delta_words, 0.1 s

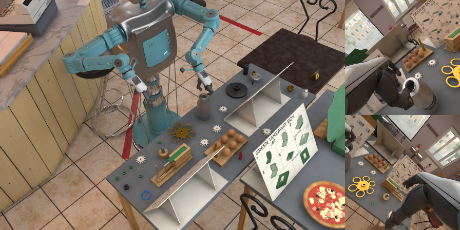R -235 1154 1190, 0 100 0, 69 0 -72, 96, tips 15 -12 123, 21 106 124, 4 106 125. L 88 1290 1348, -2 100 -9, -69 5 72, 26, tips 16 -18 106, 16 -75 108, 6 -43 75. Base. Camera 1486, -5 73 68, 100 7 0

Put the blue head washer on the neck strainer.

R right 0 L up 5 open 1t500500500i500500500m500500500
